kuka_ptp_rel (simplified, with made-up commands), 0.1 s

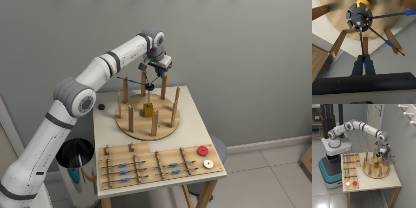R joints -23 44 44 -1 72 -5, 753 288 185, 32 11 -94, -46 89 -5, 7. Torso joints 285. Camera 235 -482 880, 40 61 -69, 87 -50 6

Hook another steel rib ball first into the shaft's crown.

PTP_REL {A1 0.00, A2 -0.07, A3 0.72, A4 -0.04, A5 -0.29, A6 0.00}
GRIP(0.0)
